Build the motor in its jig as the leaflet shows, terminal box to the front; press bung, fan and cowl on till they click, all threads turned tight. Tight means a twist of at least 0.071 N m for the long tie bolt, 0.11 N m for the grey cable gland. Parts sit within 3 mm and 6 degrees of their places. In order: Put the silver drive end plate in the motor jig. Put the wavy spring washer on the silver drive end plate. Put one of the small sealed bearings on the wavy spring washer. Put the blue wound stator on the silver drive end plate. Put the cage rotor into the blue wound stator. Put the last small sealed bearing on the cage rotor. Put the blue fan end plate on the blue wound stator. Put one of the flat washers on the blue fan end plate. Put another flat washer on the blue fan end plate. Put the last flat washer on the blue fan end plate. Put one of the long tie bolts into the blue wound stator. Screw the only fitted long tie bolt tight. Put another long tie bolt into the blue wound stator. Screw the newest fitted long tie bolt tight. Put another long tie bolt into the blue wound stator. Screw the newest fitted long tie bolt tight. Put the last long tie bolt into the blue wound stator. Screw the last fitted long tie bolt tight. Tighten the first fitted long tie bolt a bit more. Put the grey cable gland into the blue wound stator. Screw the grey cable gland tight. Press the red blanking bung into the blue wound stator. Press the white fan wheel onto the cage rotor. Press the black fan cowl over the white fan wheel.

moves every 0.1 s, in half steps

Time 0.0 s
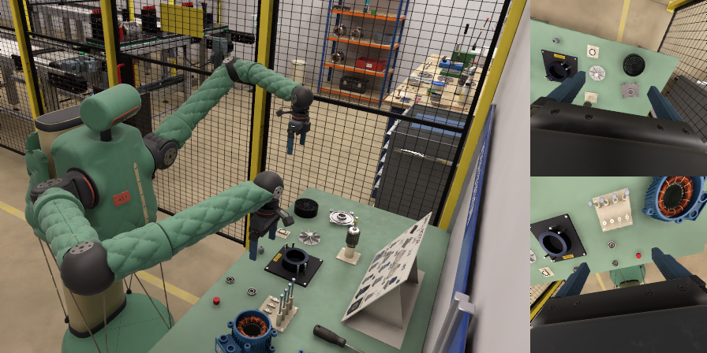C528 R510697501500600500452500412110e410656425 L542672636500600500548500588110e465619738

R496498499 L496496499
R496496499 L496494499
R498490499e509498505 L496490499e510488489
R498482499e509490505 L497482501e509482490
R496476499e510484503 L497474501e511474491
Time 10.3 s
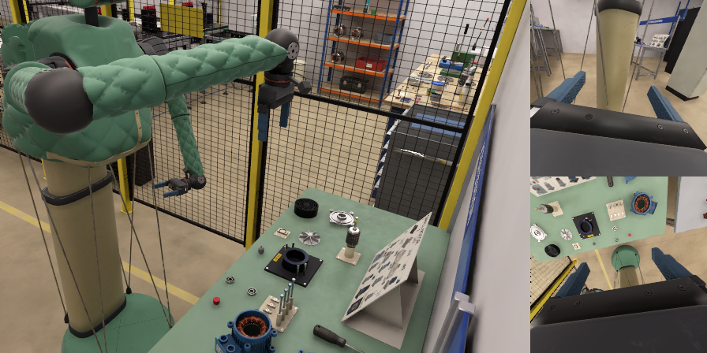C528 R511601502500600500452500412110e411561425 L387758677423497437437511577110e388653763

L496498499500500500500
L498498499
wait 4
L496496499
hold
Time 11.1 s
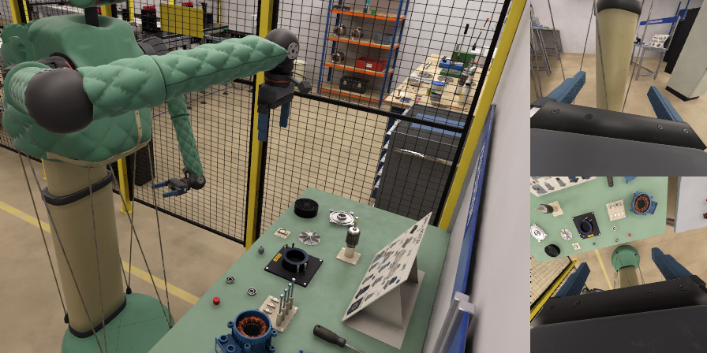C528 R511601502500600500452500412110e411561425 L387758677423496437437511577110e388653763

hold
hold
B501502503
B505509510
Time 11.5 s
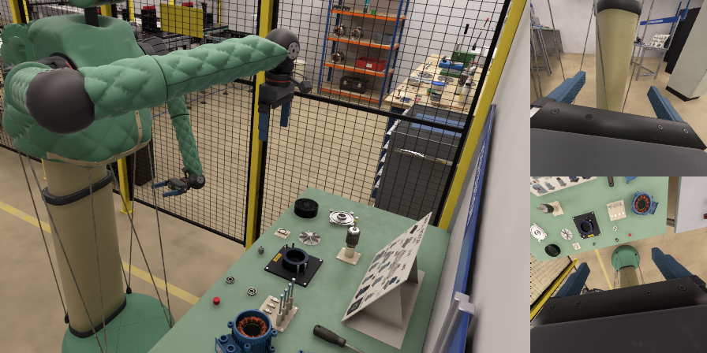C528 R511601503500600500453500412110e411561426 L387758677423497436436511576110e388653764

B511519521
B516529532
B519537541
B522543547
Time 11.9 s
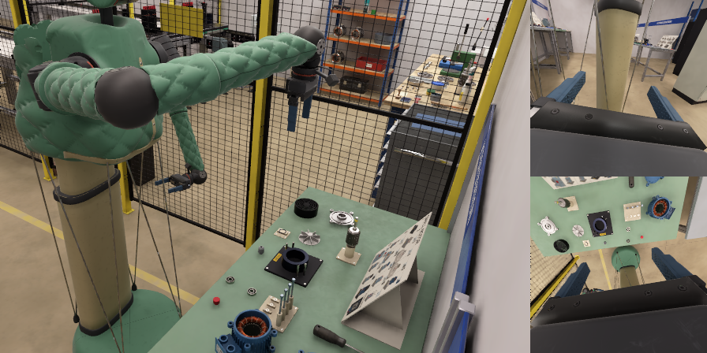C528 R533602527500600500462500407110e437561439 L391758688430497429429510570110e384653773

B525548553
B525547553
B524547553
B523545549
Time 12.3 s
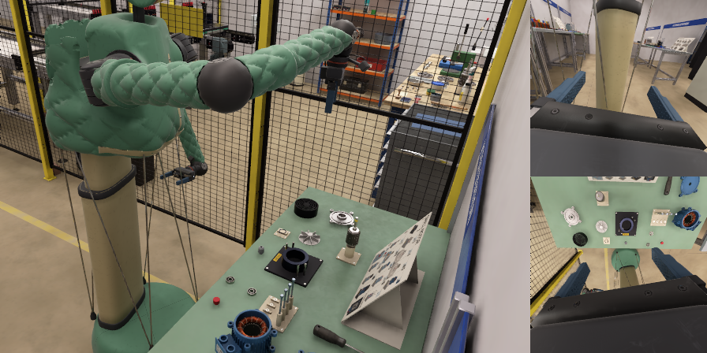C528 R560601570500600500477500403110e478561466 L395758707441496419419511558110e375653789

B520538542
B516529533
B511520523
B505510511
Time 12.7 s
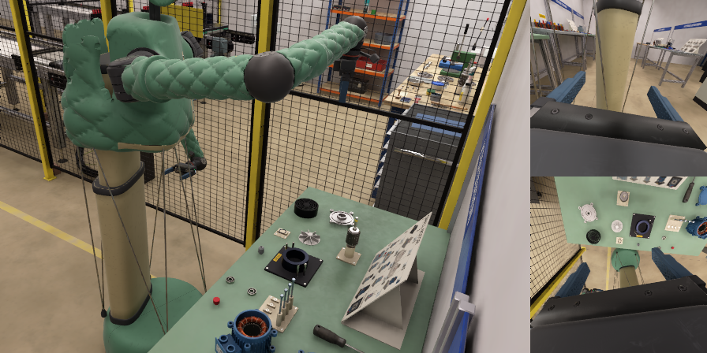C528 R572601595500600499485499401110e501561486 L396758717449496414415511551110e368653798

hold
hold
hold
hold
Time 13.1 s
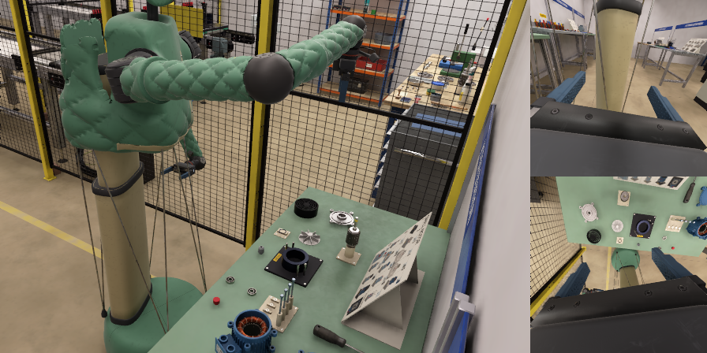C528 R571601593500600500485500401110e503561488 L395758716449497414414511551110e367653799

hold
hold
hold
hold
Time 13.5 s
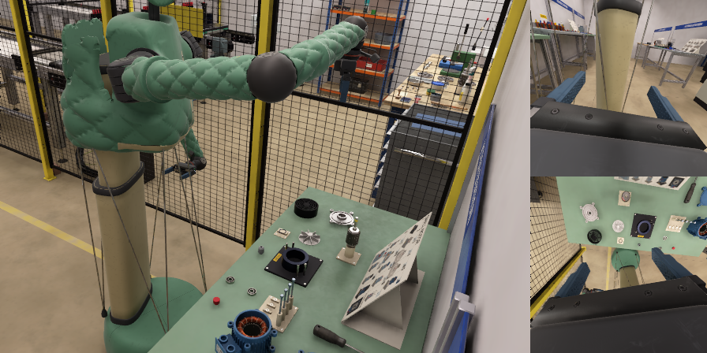C528 R572601595500600500485500401110e504561489 L396758717449496414414511551110e367653799

hold
hold
R503502505500500500497
R510514516500500500489
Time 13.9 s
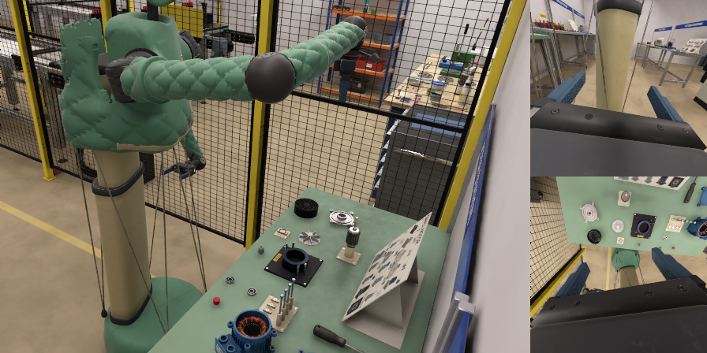C528 R572602595500600500485500401109e504561489 L395758717449497414415511551110e367653799

R517550526
R521586532500500500491
R523608533
R524612531501500498492e533554534
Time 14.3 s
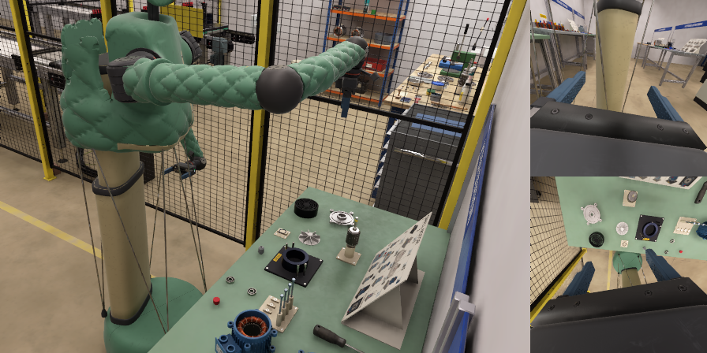C528 R578621602499600500485500401083e510570494 L396758717449496414415511551110e367653799

R521614532e532550538
R521614534501500498492
R522616537
R522616535501500498493
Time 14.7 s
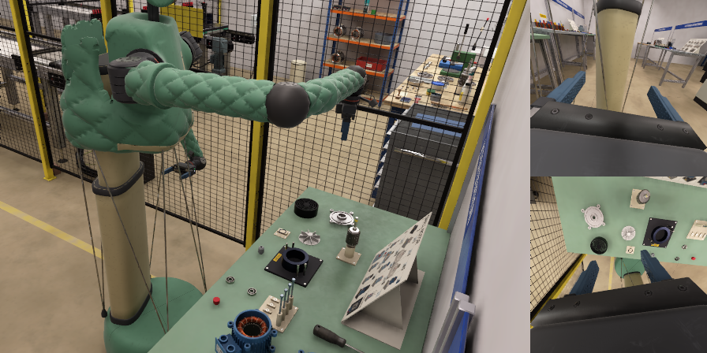C528 R583646610500600500485500401068e516581501 L395758717449497414415511551110e367653799

R522616535
R523618533500500500492
R523614533
R523614533e523562554
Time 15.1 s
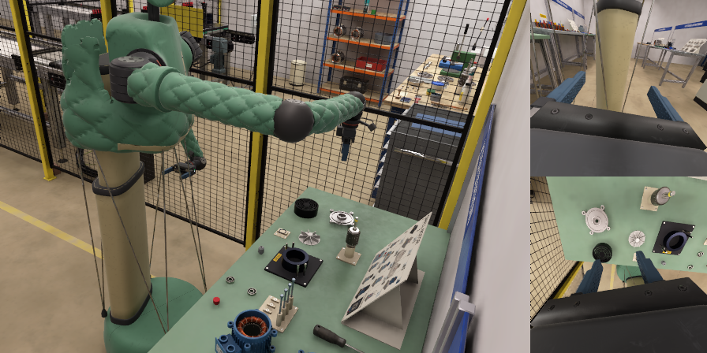C528 R588671618499600500485499401060e521595511 L395758717449496414415511551110e367653799

R522618535e524564562
R524618535e518568561
R522618535e518572567
R523614533501500498497
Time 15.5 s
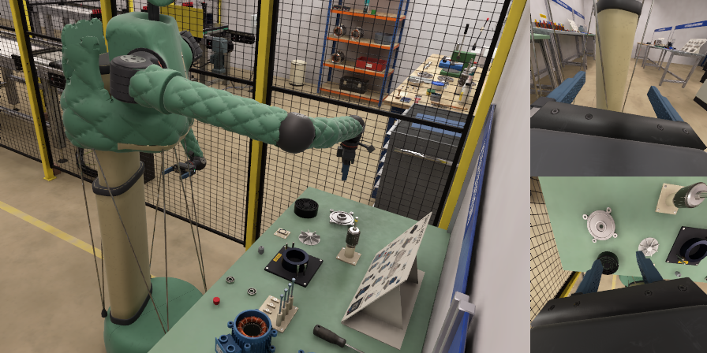C528 R594697625499600500485499401060e525608522 L395758717449496414415511551110e367653799

R522618535501500498497
R525618533
R523614533
R522614530
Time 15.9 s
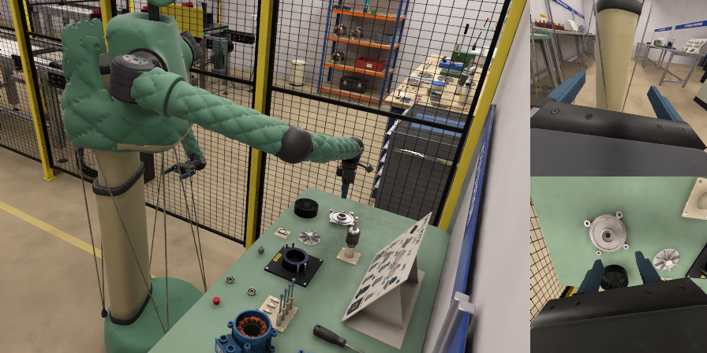C528 R599722633499600500485500401057e526623536 L395758717449496414415511551110e367653799

R519598527
R516582522
R510560516
R506542508
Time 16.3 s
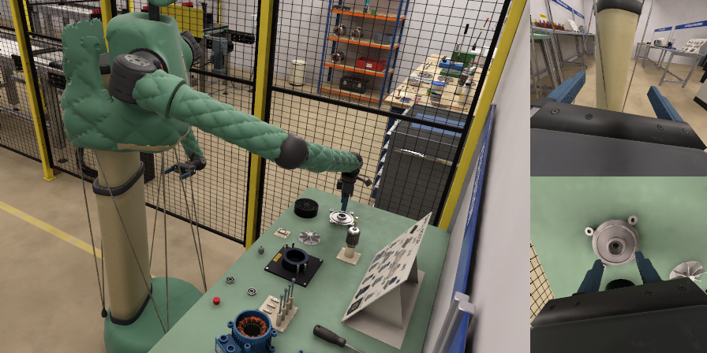C528 R602739638499600500485500401057e525635548 L395758717449496414415511551110e367653799

R504518501
R498504499
hold
hold
hold
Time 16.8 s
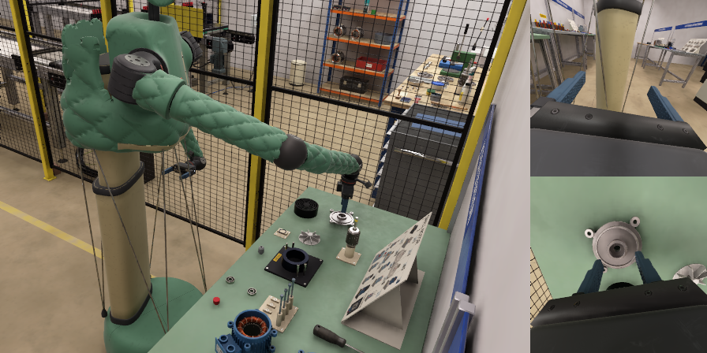C528 R603741638500600500485500401057e525636550 L395758717449496414414511551110e367653799

hold
R496494499
hold
R497494497
hold
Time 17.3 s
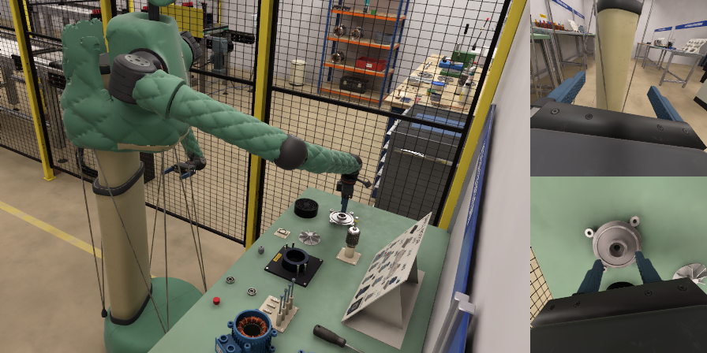C528 R603741638500600500485500401057e525636549 L395758717449496414414511551110e367653799

hold
hold
R499514502
R503532503
R501544503
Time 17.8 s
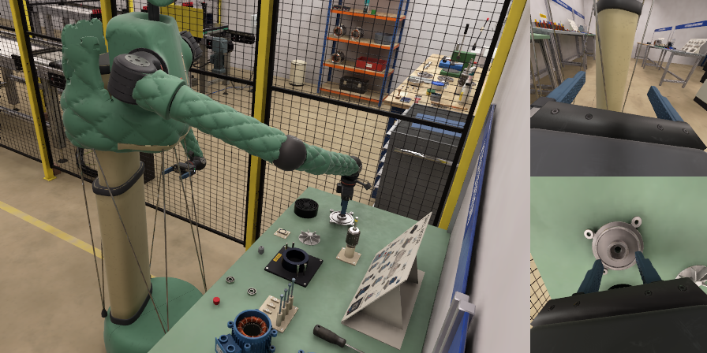C528 R603744638500600500485500401057e525639552 L395758717449496414415511551110e367653799

R501542498
R497538497
R497526497501500498460
R499510497501498498460
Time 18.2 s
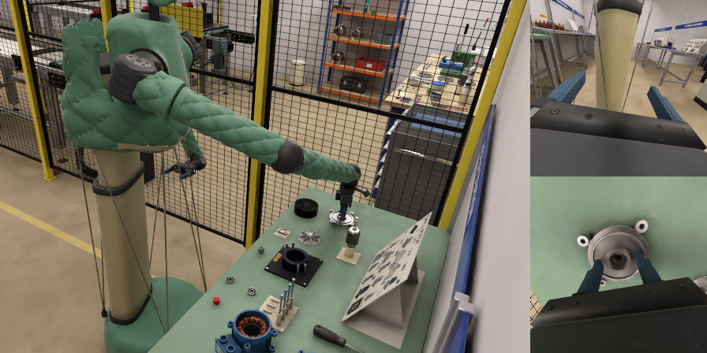C528 R603753638500600500485500401049e523643555 L395758717449496414415511551110e367653799

R498502499500498500460
R496500499500500500490
R496500499500500500490
R498500499500500500490
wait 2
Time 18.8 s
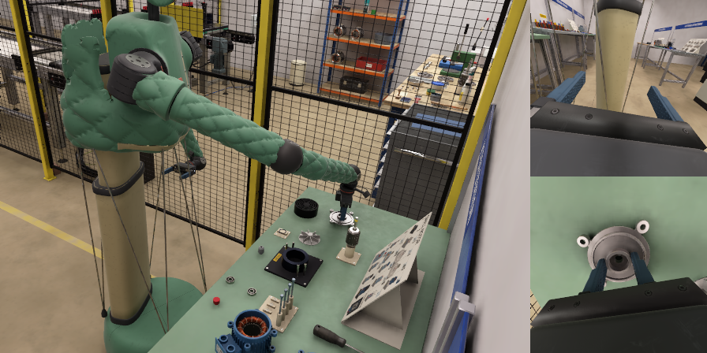C528 R603753638500600500486500401044e523644556 L395758717449496414415511551110e367653799

hold
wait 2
R494478494
R487454483500502500500
R471434459501504498500
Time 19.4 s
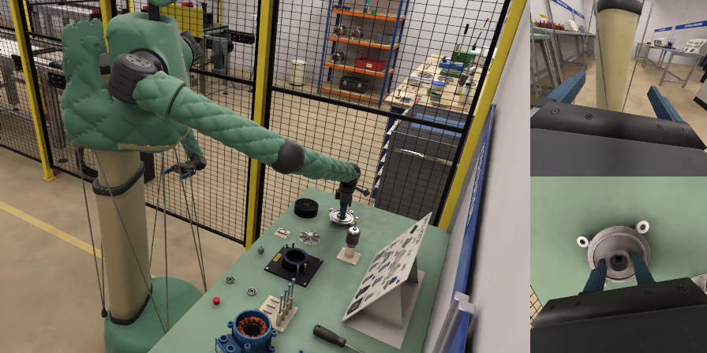C528 R602749637500600500485500401044e524641552 L396758717449496414415511551110e367653799

R453428432500508500500
R437438410502510501500
R431454402501512503500
R428470399499512502500
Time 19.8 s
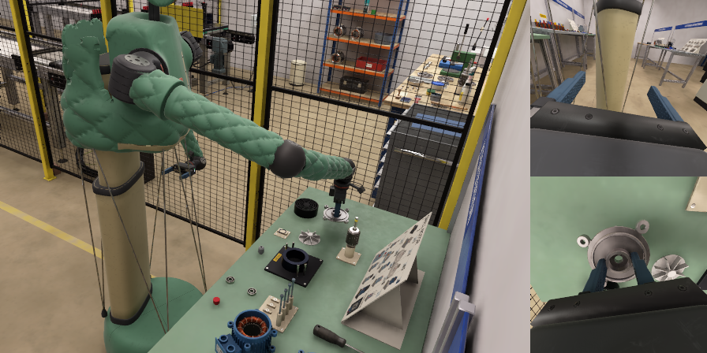C528 R591738621501600500479500402044e521632527 L395758717449497414414511551110e367653799

R428474397499512502500
R426482396500512500500
R426486396500514500500
R425488396499514502500
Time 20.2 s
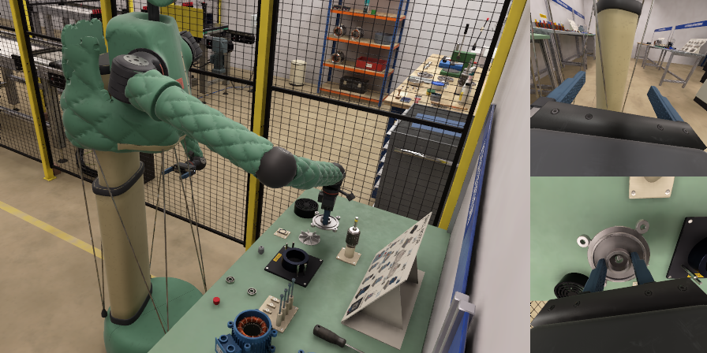C528 R576735600501600500470500405044e512628503 L395758717449496414414511551110e367653799

R423488393499512502500
R425488394500512500500e439480409
R425490394500512500500e434482411
R428492399501512503500e432482417
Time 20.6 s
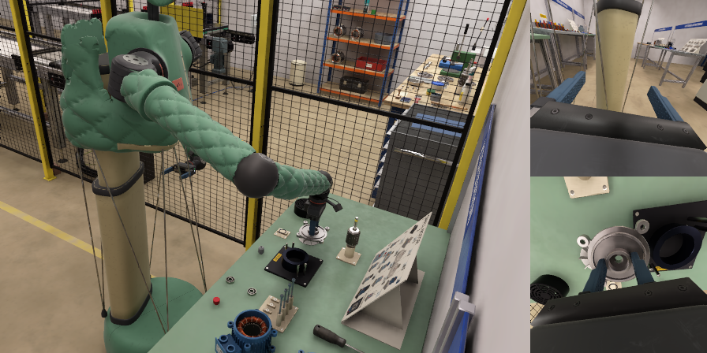C528 R561733577501600500462500408044e497624482 L395758717449496414414511551110e367653799

R429496401501512503500
R439496411500512500500
R446500428500510500500
R459502445
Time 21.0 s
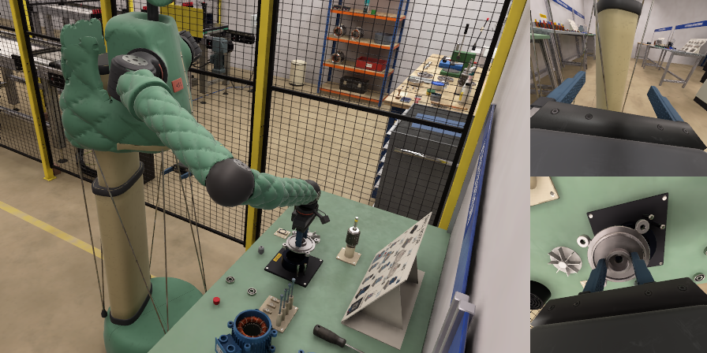C528 R547733559500600500454501411044e483621466 L395758717449497414414511551110e367653799

R474504464500504500500
R487504481
hold
hold
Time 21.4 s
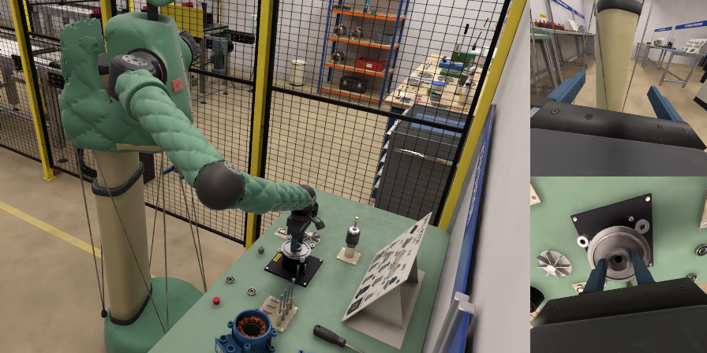C528 R544735554500600500452501412044e478621463 L395758717449496414414511551110e367653799

hold
R496494499
hold
hold
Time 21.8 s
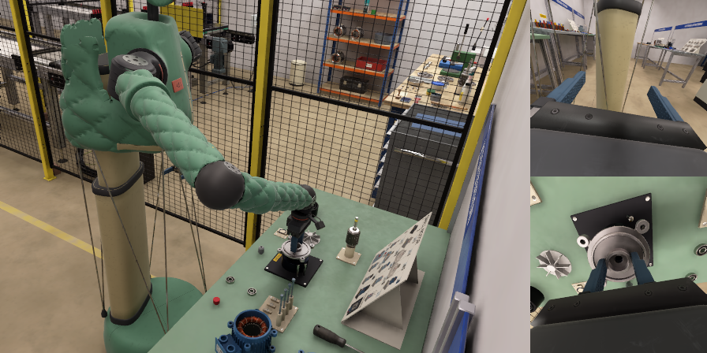C528 R544735554500600500452500412044e478621463 L395758717449496414415511551110e367653799

hold
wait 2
R498498499
R500498500
hold
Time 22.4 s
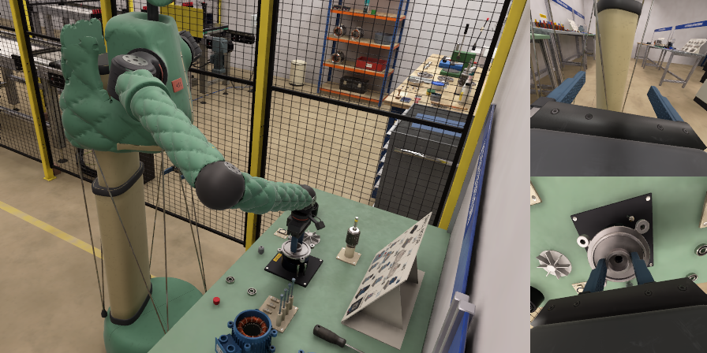C528 R544735554500600500452500412044e479621463 L395758717449496414414511551110e367653799

hold
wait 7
R499504497
R499514497
R498520499
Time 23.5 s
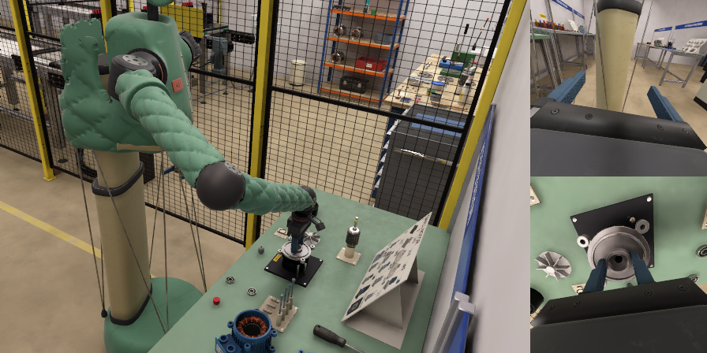C528 R545737554500600500452501412044e479622464 L395758717449496414415511551110e367653799

R498520499
R498518499
R499514497
R497508497
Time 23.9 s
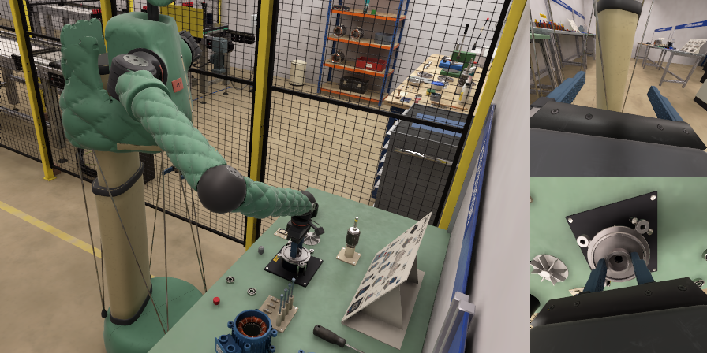C528 R545741554500600500452500412044e479625465 L395758717449496414415511551110e367653799

hold
R498496499
hold
R498498499500500500510
hold
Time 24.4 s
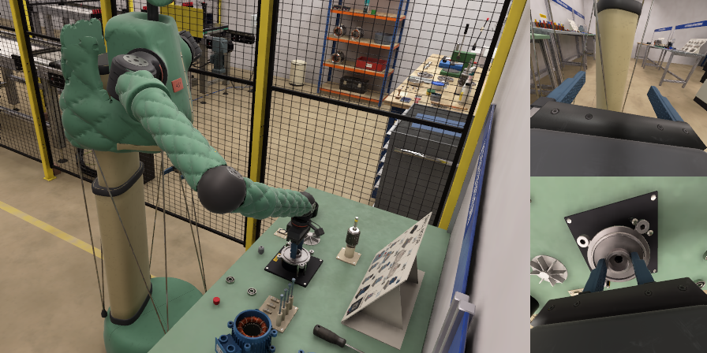C528 R545742554500600500452500412052e479625465 L395758717449496414415511551110e367653799

hold
hold
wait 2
R497474501e506484500
R496452511500500500496
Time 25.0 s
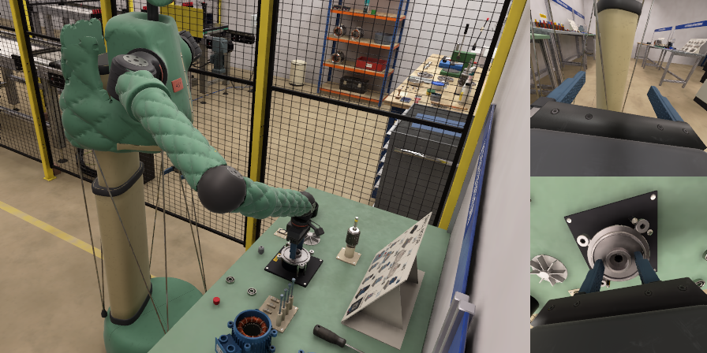C528 R544740554500600500452500412054e480624465 L395758717449496414414511551110e367653799

R489452547
R479472586500500500495
R476494614
R475512622
